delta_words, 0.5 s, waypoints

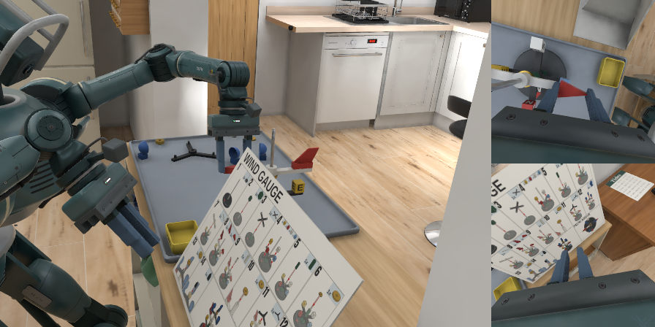R -127 405 594, 66 74 -13, -19 0 -98, 16. L -7 468 1009, 5 96 -27, -95 -4 -32, 49. Base. Camera 1450, 2 41 91, 100 -4 0

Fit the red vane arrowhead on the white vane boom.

R right 0 L right 0 tipaway 0 open 13
